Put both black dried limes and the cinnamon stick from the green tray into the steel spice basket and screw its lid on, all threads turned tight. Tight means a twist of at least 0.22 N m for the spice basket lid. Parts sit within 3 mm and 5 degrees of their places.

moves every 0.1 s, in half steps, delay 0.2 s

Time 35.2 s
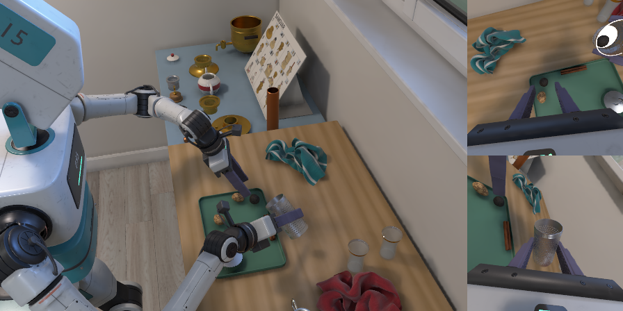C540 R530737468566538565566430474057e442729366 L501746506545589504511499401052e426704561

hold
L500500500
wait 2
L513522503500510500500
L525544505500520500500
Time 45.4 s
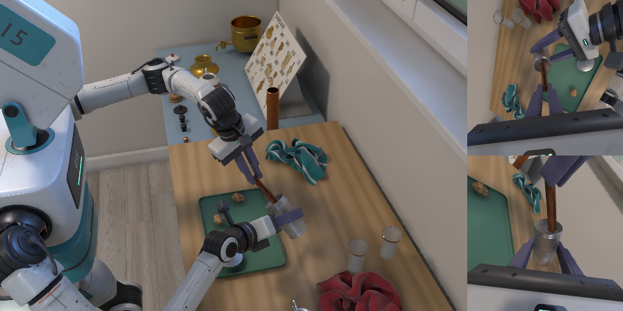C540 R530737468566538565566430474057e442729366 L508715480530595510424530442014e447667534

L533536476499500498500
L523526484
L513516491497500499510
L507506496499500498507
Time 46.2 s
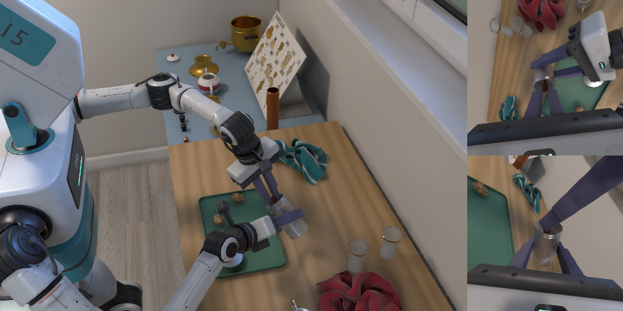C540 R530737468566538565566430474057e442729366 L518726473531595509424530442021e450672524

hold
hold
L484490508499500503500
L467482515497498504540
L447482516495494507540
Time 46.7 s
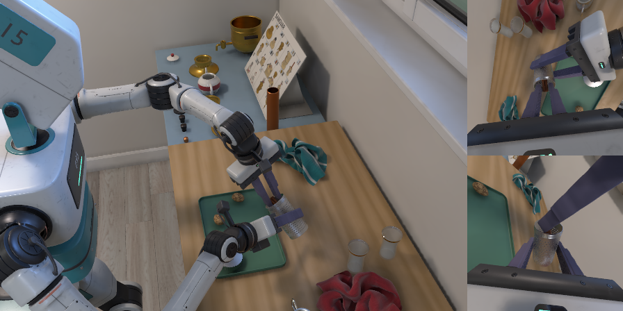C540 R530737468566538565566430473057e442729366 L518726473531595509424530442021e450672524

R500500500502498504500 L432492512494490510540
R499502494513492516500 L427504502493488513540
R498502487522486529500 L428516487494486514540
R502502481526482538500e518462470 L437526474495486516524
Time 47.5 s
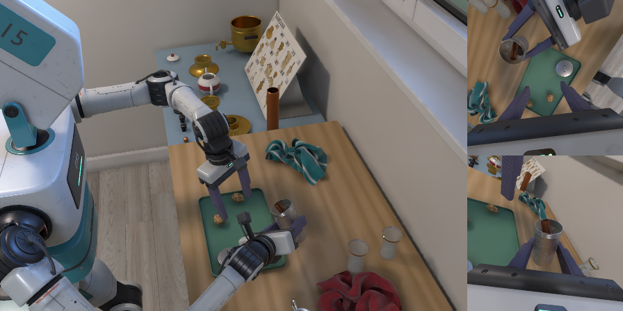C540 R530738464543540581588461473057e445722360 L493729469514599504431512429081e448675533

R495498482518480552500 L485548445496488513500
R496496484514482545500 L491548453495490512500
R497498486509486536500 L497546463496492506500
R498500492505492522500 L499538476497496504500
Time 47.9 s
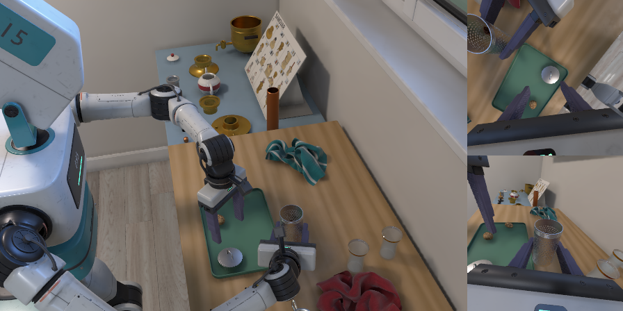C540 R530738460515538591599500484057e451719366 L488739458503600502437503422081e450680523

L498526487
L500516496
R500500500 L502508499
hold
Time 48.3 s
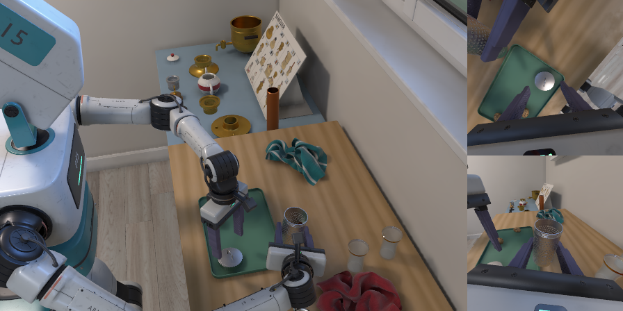C540 R529737459505536593599514490057e455715371 L488746453500600500439500421081e450685518

L500500500
hold
hold
L501528502
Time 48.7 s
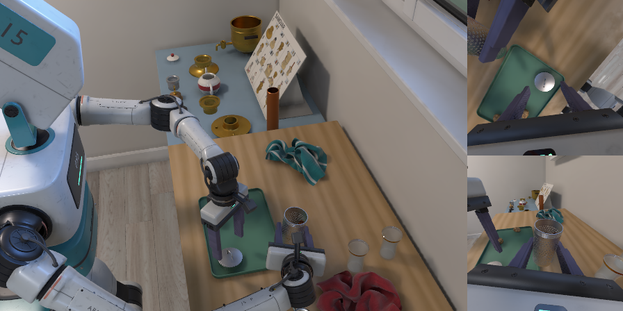C540 R529737459505536593599513489057e455715371 L488747453500600500439500421081e450685518

L503554501
L503564501
L503556501
L500538500
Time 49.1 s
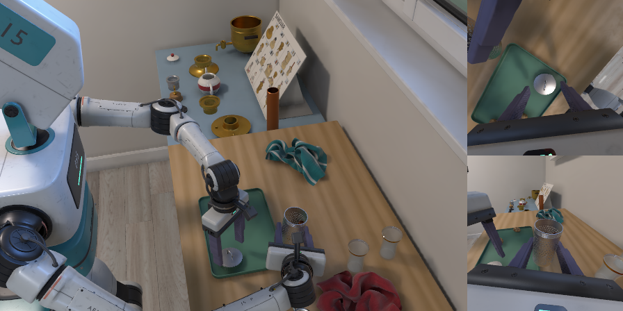C540 R529738459505536593599513489057e455715371 L488754453500600500439500421081e450688518

L500518500
L500506500
hold
L500500500500500500479
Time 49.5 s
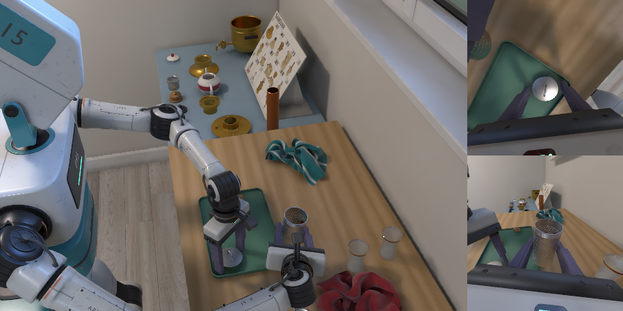C540 R529738459505536593599513489057e455715371 L489761453500600500439500421081e449692517

hold
hold
hold
hold
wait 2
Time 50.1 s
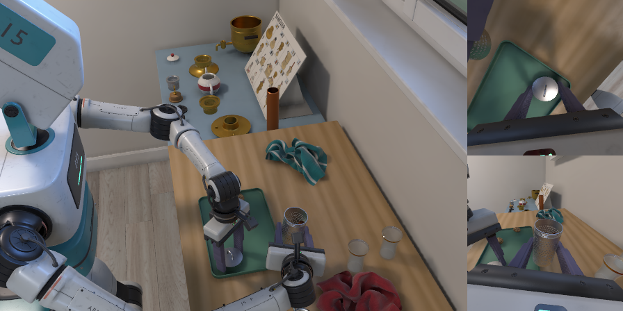C540 R529738459505536593599513489057e455715371 L489761453500600500439500421065e449692517

L500500500500500500491
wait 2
L502468499498478496500
L504436500496454493500
L508420503495434491500
R500500500499500498500 L513420503493422490500
R502500499497500486500 L514424502490418489500
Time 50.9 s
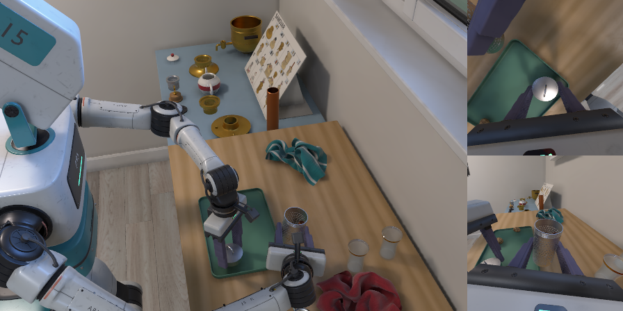C540 R529737459505536593599513489057e455715371 L489752453504600498459500409065e449688520

R504500498493500470500 L515430503488416490500e501482511
R504498498490500463500 L520436503485416492500e500488509
R504500498489502461500 L523440506483416493500
R504500498489500461500 L528442506480416492500
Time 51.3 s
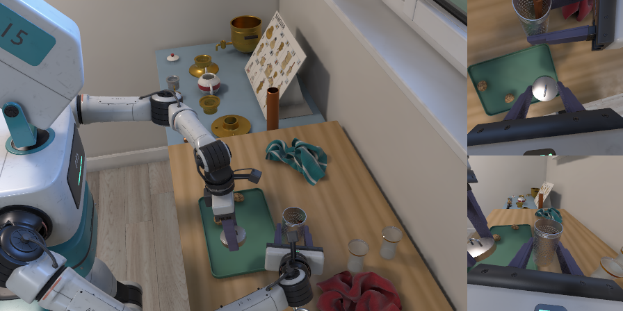C540 R530738459509538592599502489057e454717369 L492738454512599496512495401065e450684522

R504500498488500463500 L532444506480416492500
R504500498489500470500 L539448507478416493500
R504500498490500476500 L546454506474418493500
L556460507472418494500
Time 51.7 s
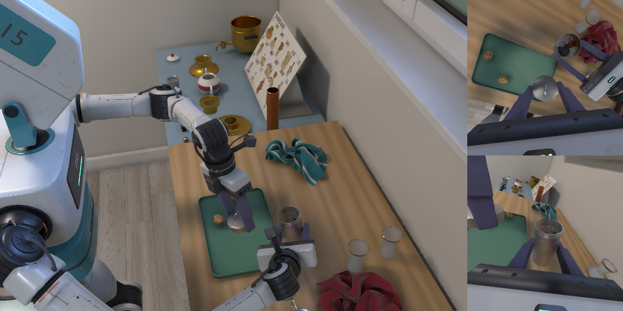C540 R531738458523542588595470490057e450718363 L499724455523597493572478434065e450680524

R500500500498500496500 L565468509472420494500
L574486505472426494500
L575504502473434496500
L559516501479450498500
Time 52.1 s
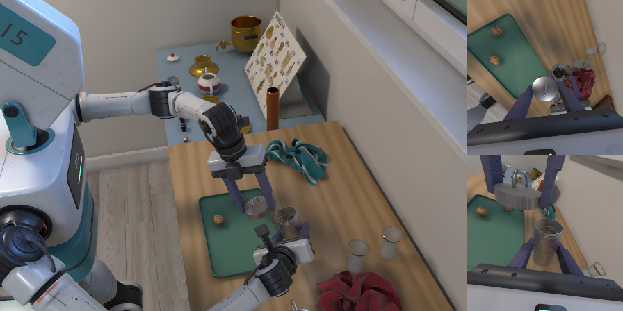C540 R531738458526543586592461492057e449718362 L512716457532594490594467493065e450678521

R500498500 L538520499487470497500
L517514498494486496500
L504508500
L500504500
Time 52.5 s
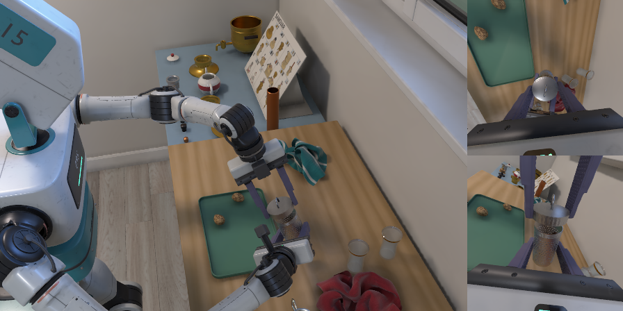C540 R531738458526543586592462492057e449718362 L523719457537592488591467526065e451680518

hold
hold
hold
L500504500501500502500
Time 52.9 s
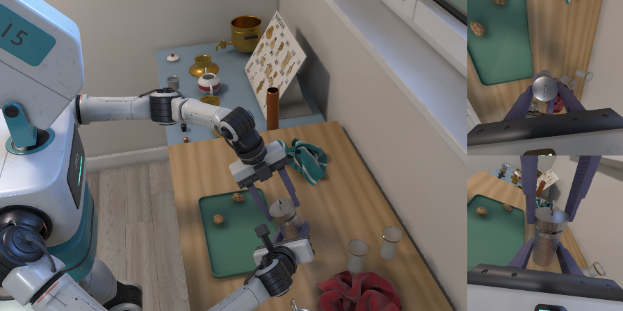C540 R531738458526543586592462492057e449718362 L523720457538592488590466528065e450681519

L501508497
L503512496
L504512498
L506512499
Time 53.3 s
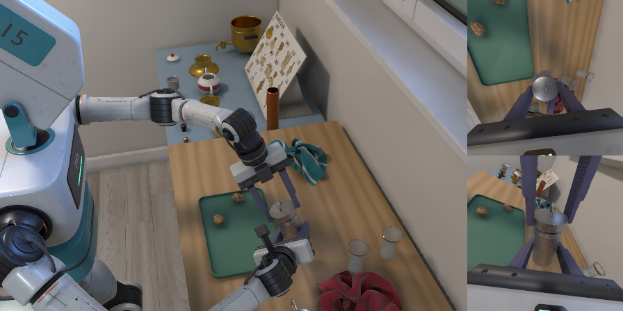C540 R531738458526543586592462492057e449718362 L524721456537592488590467528065e450681518

L505512497503508501500
L502508499516542496500
L500500500529578490500
L498500501537594488500
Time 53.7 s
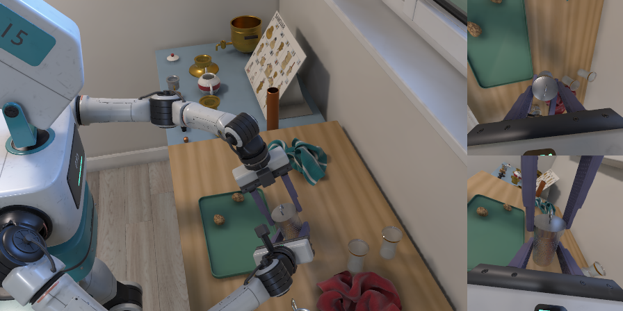C540 R531738458526543586592462492057e449718362 L525724456537592488592466522065e450682517

L500500500539596489500
L499500498538596487500
L500500500538598487500
L500500500538598487500
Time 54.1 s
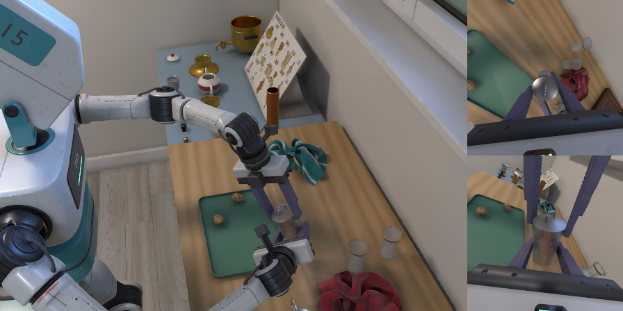C540 R531738458526543586592462491057e449718362 L525724456536592488578463450065e451679518

L500500500538598487500
L500500500538598487500
L500500500537598488500
L501500497537598488500
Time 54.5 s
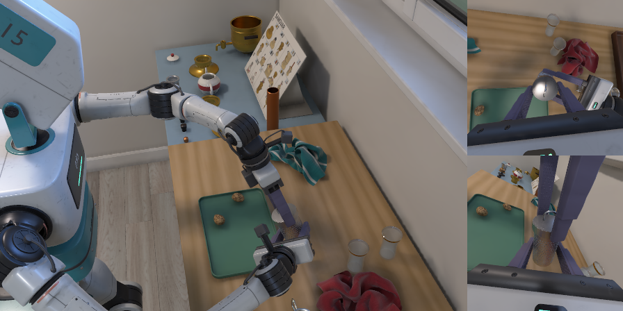C540 R531738458526544586592461491057e449718362 L525724456537592489519481404065e451676519

R498500501503498501500 L501500497536598486500
L499500498536600486500
R499498503 L499500498537600488500
R501498502 L499500498537598490500
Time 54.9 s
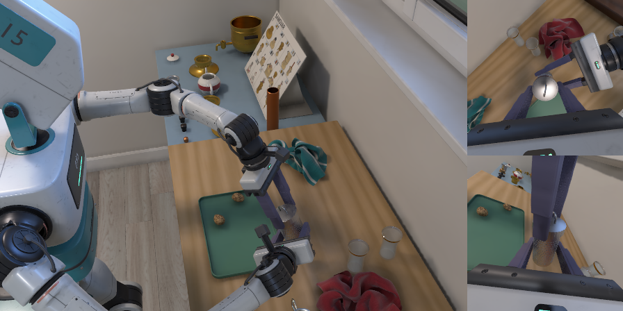C540 R531738458526543586592462492057e449718362 L525724456537592488449510415065e450674519

L499500498539598489500
L499500498539598489500
R500500500499500498500 L499500498537598490500
R500500500 L499500498537598488500
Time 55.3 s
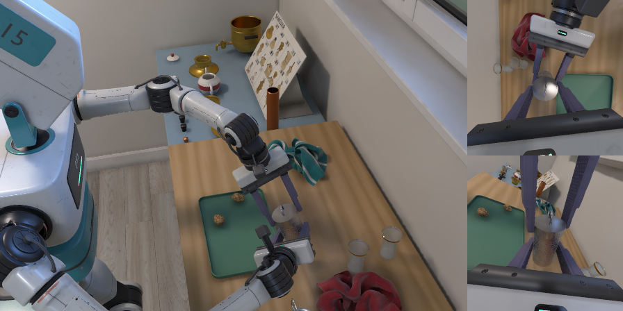C540 R531738458525543587592462492057e449718362 L525724456537592488408536487065e450671520

L499500498538598487500
L499500498539598489500
L499500498539598489500
L499500498538598487500
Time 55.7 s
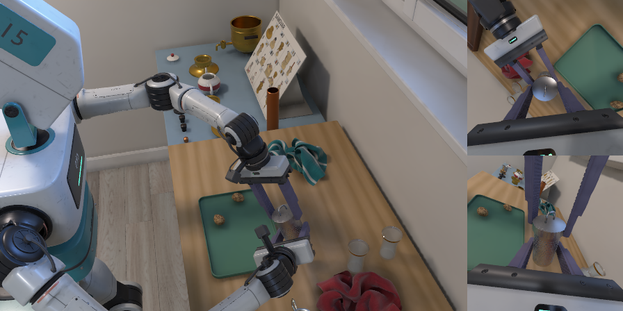C540 R531738458526543587592462492057e449719362 L525724456537592488429536561065e450669520

L499500498538598487500
L499500498538598487500
L499500498538598487500
L499500498538598487500
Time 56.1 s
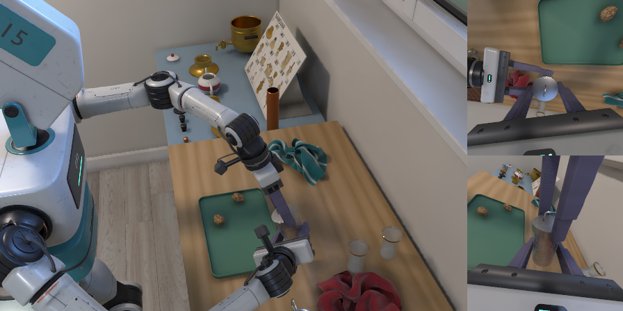C540 R531738458526543587592461492057e449718362 L525724456537592488484519597065e450668520

L499500498535592489500
L499500498521558494500
L499500498507522496500
hold
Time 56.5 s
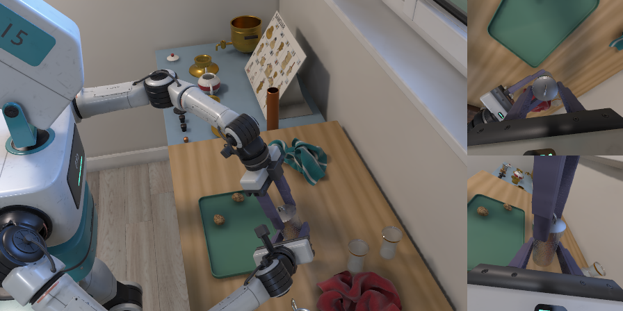C540 R531738458526543586592462492057e449718362 L525724456537592488550491586065e450667520

hold
L498500501501500502511
hold
hold
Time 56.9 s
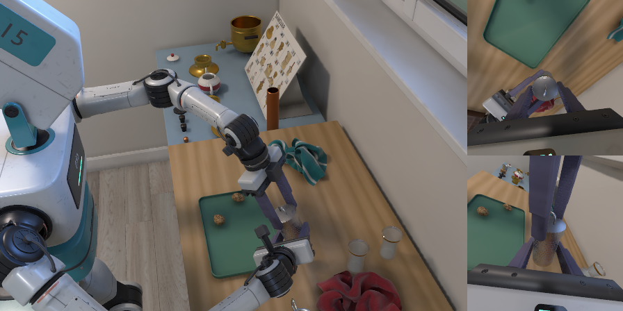C540 R531738458526543586592461492057e449718362 L525724456537592488553489584065e450667520

L500500500498500501500
L500500500
hold
L501500502496492502500
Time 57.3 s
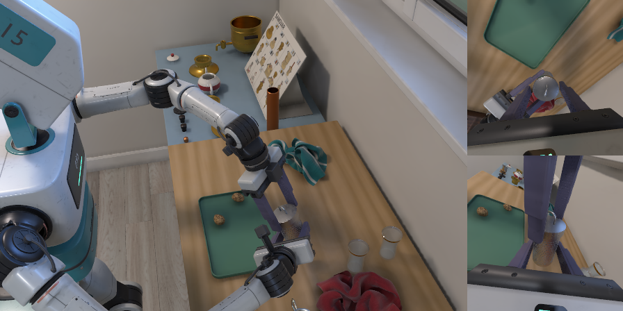C540 R531738458526543587592462492057e449718362 L525724456537592488553489584076e450667520

L501500502482456505500
L500500500469420509500
L500500500462402513500
L500500500460398514500e501510497
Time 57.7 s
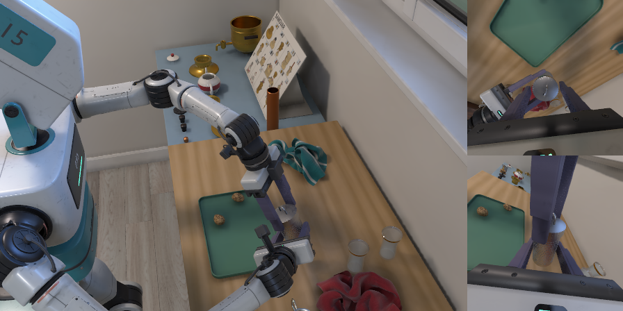C540 R531738458526543587592462492057e449718362 L525724456537592488525502597076e450667520

L498500501459398512500
L500500500459398512500
L500498500459396512500
L499500498457396513500
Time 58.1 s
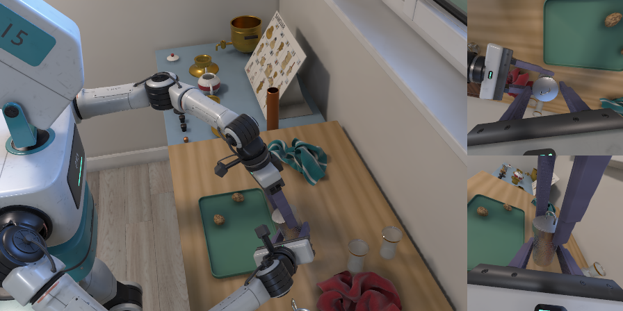C540 R531738458526543587592462492057e449718362 L525724456537592488451530582076e450669520

L500500500457398513500
L499500503460398514500
L498500501460398514500
L499498498459398512500
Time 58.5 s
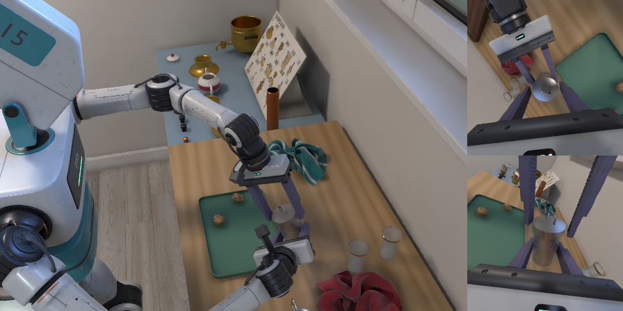C540 R531738458526543587592462492057e449718362 L525724456537592488411539523076e450670520

L500498500459398512500
L500500500459398512500e503516496
L500500500460398514500
L500500500460398514500
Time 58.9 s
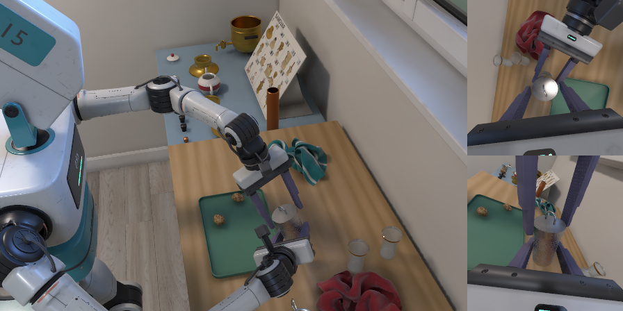C540 R531738458526543587592462492057e449718362 L525724456537592488421524444076e450672520

L500500500459398512500
L500500500461404511500
L501500502477440507500
L500500500492478502500
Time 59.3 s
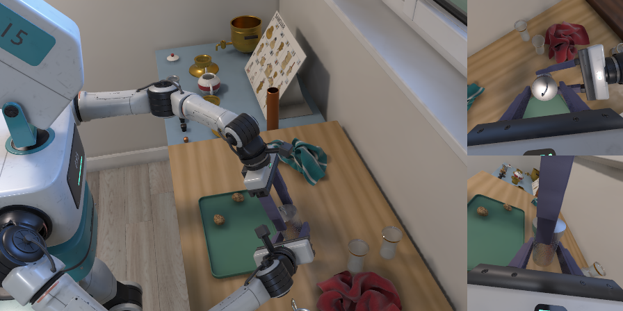C540 R531738458526543587592462492057e449718362 L525724456537592488491491401076e451675519

hold
L500500500500500500484
hold
hold
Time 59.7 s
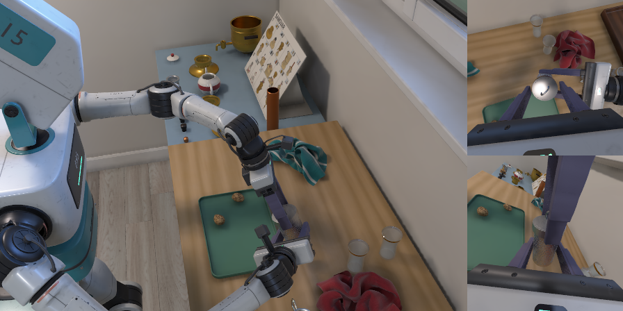C540 R531738458526543587592462492057e449718362 L525724456537592488501487401076e451676519

hold
hold
hold
L500498500504508498500
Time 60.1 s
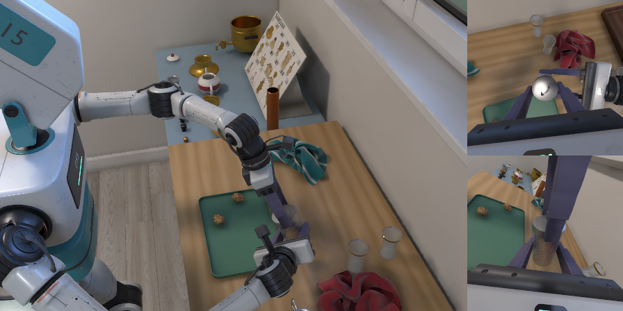C540 R531738458526543587592462492057e449718362 L525724456537592488501487401065e451676519

L500498500518544495500
L500500500531582491490
R500500500 L499500498538598487500
L499500498540602486500
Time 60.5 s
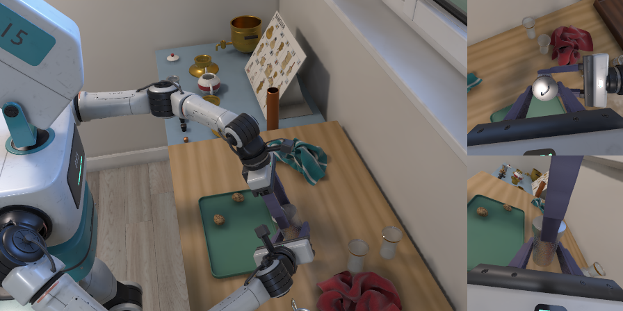C540 R531738458526543586592462492057e449718362 L525724456536592488469500405065e451674519

L499500498541604488500
L500500500541604488500
L500500500538602487500
L499500498538602487500
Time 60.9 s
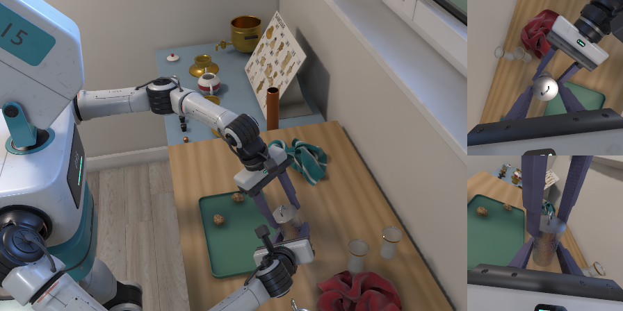C540 R531738458526543586592462492057e449718362 L525724456537592489419526448065e450673519

L499500498541602488500
L499500498541604488500
L499500498541604488500
L500500500541602488500
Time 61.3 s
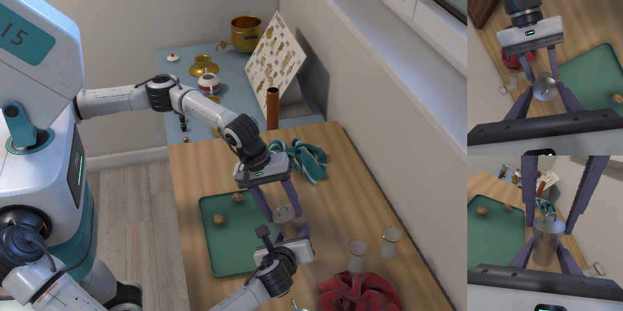C540 R531738458526543587592461492057e449718362 L525724456537592488415538537065e450670520

L500500500540602486500
L499500498540604486500
L499500498540604486500
L499498498540604486500
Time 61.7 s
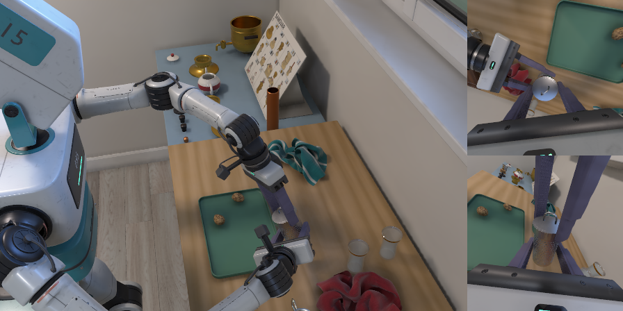C540 R531738458526543586592461492057e449718362 L525724456537592489472523593065e450668520

L499498498539604489500
L499500498537596488500
L499500498521560494500
L499500498508522498500
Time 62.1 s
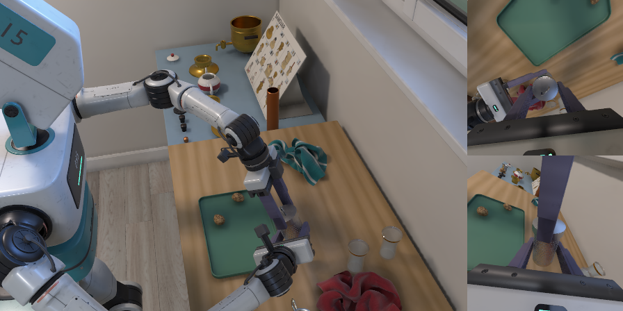C540 R531738458526544586592462492057e449718362 L525724456537592489537496593065e450667519

L499500498500504500500
hold
L498500501498500501510
hold
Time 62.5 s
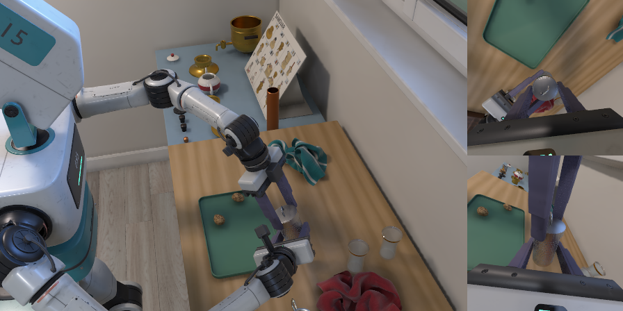C540 R531738458526543586592462492057e449718362 L525724456537592489553489584065e450667519

hold
hold
L500500500496494502500
L500500500485462506500
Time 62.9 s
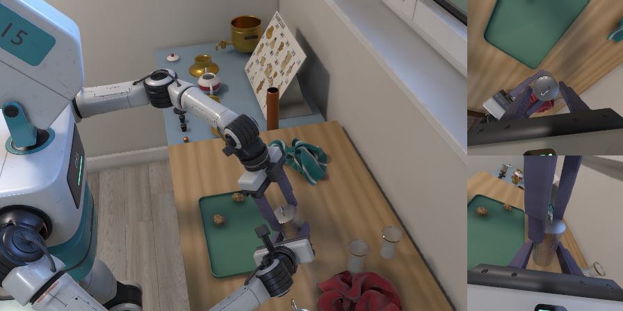C540 R531738458526543587592462492057e449718362 L525724456537592489553489584075e450667520

L500500500471426508500
L501500502463410510500
L501500502462408513500
L500500500463408512500
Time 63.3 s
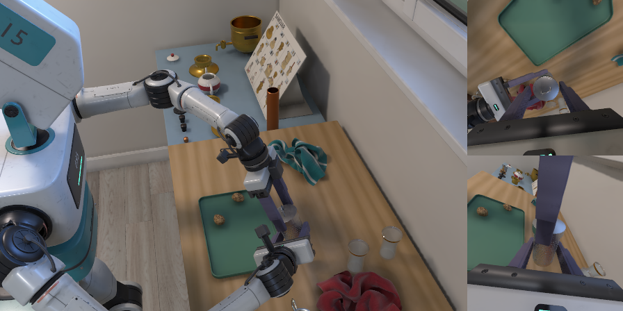C540 R531738458526543587592462492057e449718362 L525724456537592488510508599075e450668520

L499500498463408512500e500510500
L500500500463408512500
L501500502463406512500
L500500500463406512500
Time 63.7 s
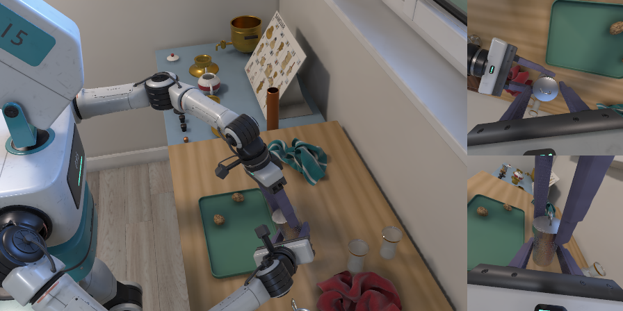C540 R531738458526543587592462492057e449718362 L525724456537592488444532577075e450669520

L499500498463408510500
L500500500463408510500
L500500500463408512500
L500500500463408512500
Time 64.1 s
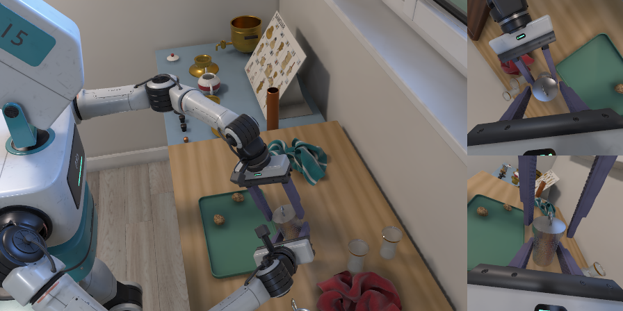C540 R531738458526543587592462492057e449718362 L525724456537592488408538513075e450671520

L500498500463406510500
L501498502463406510500
L498500501463408512500e500516500
L499502498463408512500
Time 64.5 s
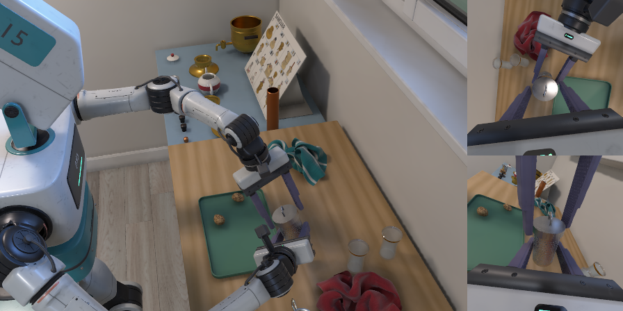C540 R531738458526543587592462492057e449718362 L525724456537592488418527449075e450672519

L499502498463408512500
L500500500463406512500
L501498502465412511500
L500500500479446506500
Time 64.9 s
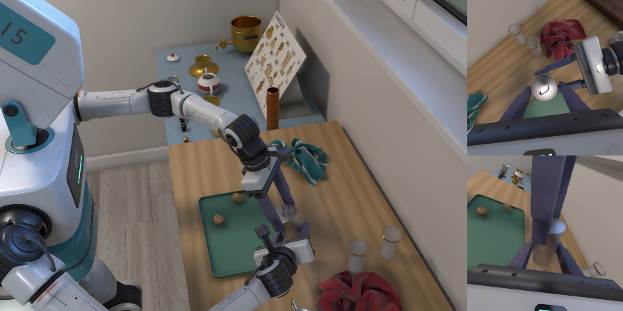C540 R531738458526543587592462492057e449718362 L525724456536592488470500405075e451675519

L500500500492482502500
hold
L500500500500500500484
hold
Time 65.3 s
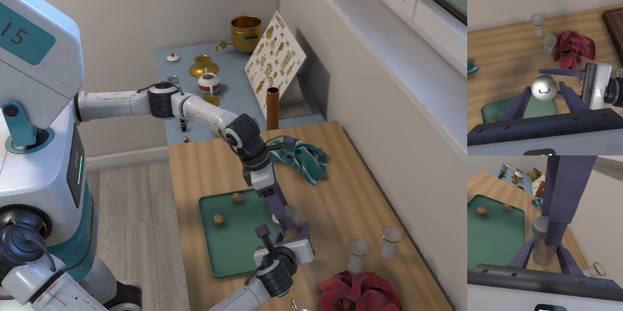C540 R531738458526543587592462492057e449718362 L525724456536592488503486401075e451676519

hold
hold
hold
hold
L500500500502508499500
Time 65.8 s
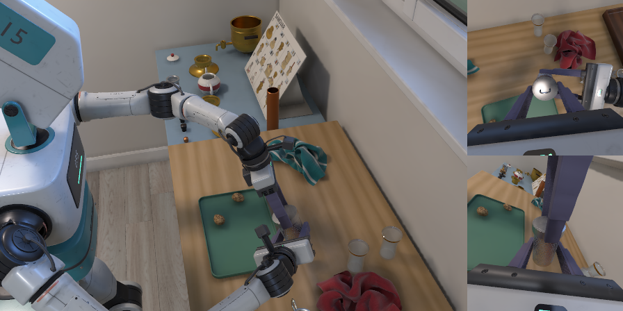C540 R531738458526543587592462492057e449718362 L525724456536592488503486401065e451676519

L500500500517542494492
L500500500530578489500
L500500500538596487500
L500500500538600487500
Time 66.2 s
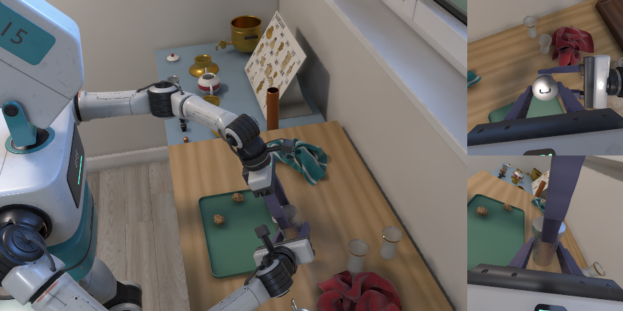C540 R531738458526543586592461492057e449718362 L525724456537592489482495402065e451675519

L499500498538602487500
L499500498539602489500
L499500498539600489500
L499500498539600489500
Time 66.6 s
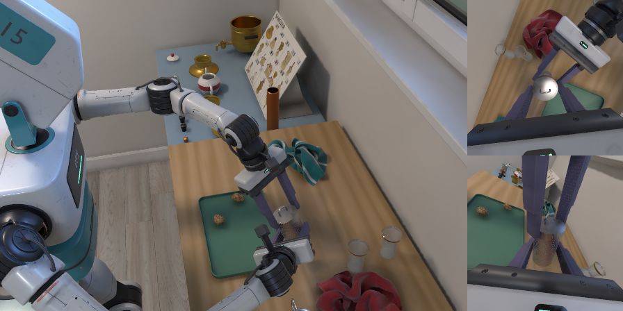C540 R531738458526543586592462492057e449718362 L525724456537592489421525443065e450673520

L499500498538602487500
L499500498539602489500
L499500498539600489500
L499500498539600489500
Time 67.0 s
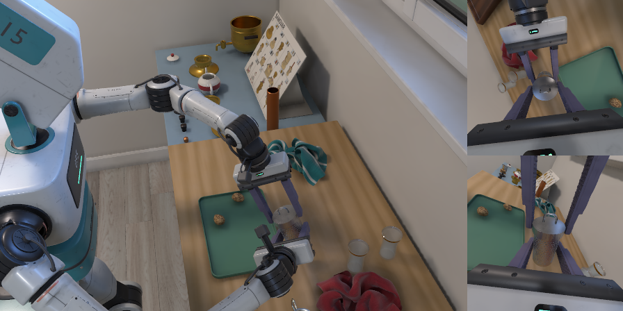C540 R531738458526543586592461492057e449718362 L525724456537592488410539520065e450671520

L499500498539600489500
L499500498538602487500
L499500498538602487500
L499500498537596488500
